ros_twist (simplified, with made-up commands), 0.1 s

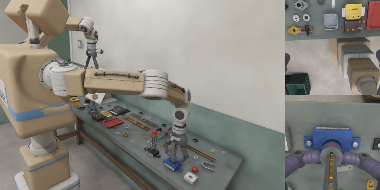R 403 -514 40, -3 0 -100, 0 100 0, 25, tips 0 -23 130, 0 19 130. L 400 204 327, 0 0 -100, 0 -100 0, 126, tips 0 75 146, 0 -74 147. Base. Camera -206 -851 569, 69 65 -32, 70 -71 7

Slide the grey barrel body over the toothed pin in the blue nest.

right_twist: {linear: {x: -0.002, y: 0.001, z: -0.004}, angular: {x: 0.00, y: 0.00, z: 0.00}}
right_gripper: {position: 0.011}
right_thumb: {thumb_x: 0.000, thumb_y: 0.000, thumb_z: 0.000}
right_index: {index_x: 0.000, index_y: 0.000, index_z: 0.000}
left_twist: {linear: {x: 0.000, y: 0.000, z: 0.000}, angular: {x: 0.00, y: 0.00, z: 0.00}}
left_gripper: {position: 0.126}
left_thumb: {thumb_x: 0.000, thumb_y: 0.000, thumb_z: 0.000}
left_index: {index_x: 0.000, index_y: 0.000, index_z: 0.000}
cmd_vel: {linear: {x: 0.000, y: 0.000}, angular: {z: 0.00}}
